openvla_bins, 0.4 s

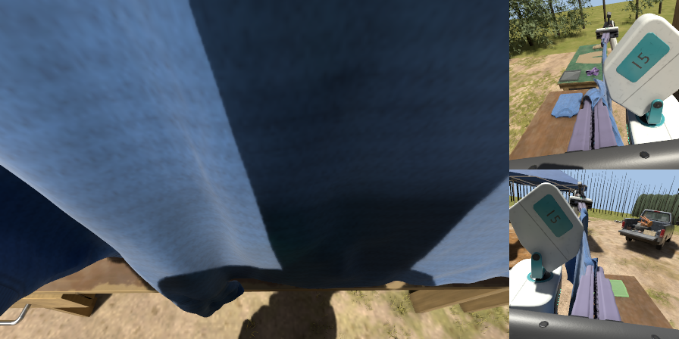R 305 -162 -54, -98 0 19, 12 -74 66, 3. L -204 -190 -98, 93 12 35, 15 74 -65, 3. Base. Head 0 49. Camera 1366, 0 -66 -75

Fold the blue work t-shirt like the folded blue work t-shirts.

120 128 129 128 128 128 0 120 135 138 126 125 130 0 128 128 128 128 128
